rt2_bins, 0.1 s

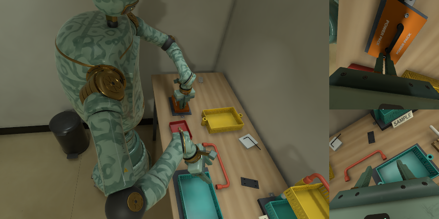R 434 -322 141, 63 -13 -77, -19 -98 1, 69. L 368 130 51, 0 -2 -100, 94 34 0, 7. Base. Camera 209 -665 861, 5 68 -73, 100 0 7

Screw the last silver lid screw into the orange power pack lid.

0 128 128 128 128 128 128 95 128 128 128 129 128 82 255 128 128 128
